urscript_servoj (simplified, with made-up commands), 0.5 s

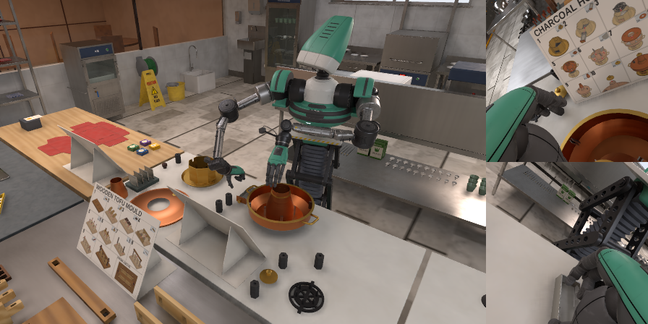R joints 65 51 -93 68 112 -101 -144, 348 -325 82, -17 7 -98, -92 36 18, 31, tips 15 15 124, 15 78 125, 6 44 74, -10 40 66, -21 39 59. L joints 76 11 -83 92 40 -87 79, 490 -84 257, 0 0 -100, -100 0 0, 96, tips 15 12 123, 21 -106 124, 4 -106 125, -13 -107 122, -28 -104 102. Torso joints 398. Base. Camera 1627 262 981, -80 -34 -48, -39 92 0
right: servoj([1.1269, 0.8868, -1.6210, 1.1833, 1.9549, -1.7551, -2.5175])
right: rq_move(173)
right: set_thumb([0.015, 0.015, 0.124])
right: set_index([0.015, 0.078, 0.125])
right: set_middle([0.006, 0.044, 0.074])
right: set_ring([-0.010, 0.040, 0.066])
right: set_little([-0.021, 0.039, 0.059])
left: servoj([1.3291, 0.1916, -1.4474, 1.6035, 0.6901, -1.5252, 1.3758])
left: rq_move(0)
left: set_thumb([0.015, 0.012, 0.123])
left: set_index([0.021, -0.106, 0.124])
left: set_middle([0.004, -0.106, 0.125])
left: set_ring([-0.013, -0.107, 0.122])
left: set_little([-0.028, -0.104, 0.102])
set_torso([0.398])
set_base([0.000, 0.000, 0.0000])

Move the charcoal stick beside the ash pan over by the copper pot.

right: servoj([1.1662, 0.8913, -1.5321, 1.1090, 1.9897, -1.6501, -2.3067])
right: rq_move(172)
right: set_middle([0.005, 0.044, 0.074])
right: set_ring([-0.009, 0.040, 0.066])
